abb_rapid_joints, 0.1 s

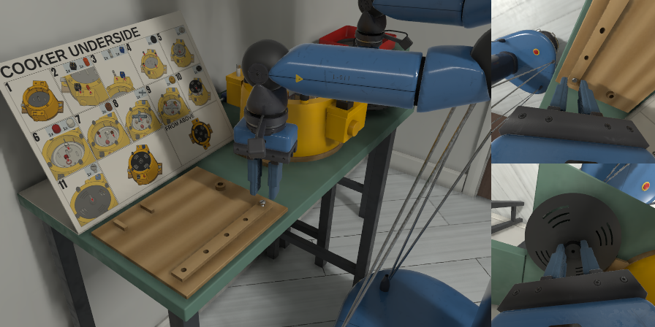R joints 17 -16 100 0 -84 -37, 320 -291 29, 0 0 -100, -34 94 0, 30. L joints 4 -12 100 0 -88 -89, 355 236 46, 0 0 -100, 100 9 0, 23. Torso joints 785. Base. Camera 88 840 520, 38 -75 -54, -89 -45 0
T_ROB_R: MoveAbsJ [17.3,-15.7,99.9,0.0,-84.0,-37.1], vmax, fine, tool0;
T_ROB_R: g_MoveTo 29.7;
T_ROB_L: MoveAbsJ [4.3,-12.1,100.0,0.0,-88.1,-89.4], vmax, fine, tool0;
T_ROB_L: g_MoveTo 23.3;
Set_torso [784.9];
Set_base [0.0,0.0,0.0];

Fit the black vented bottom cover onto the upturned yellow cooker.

T_ROB_R: MoveAbsJ [14.5,-16.2,107.7,0.0,-91.4,-34.2], vmax, fine, tool0;
T_ROB_R: g_MoveTo 0.0;
Set_base [0.0,-0.1,0.0];
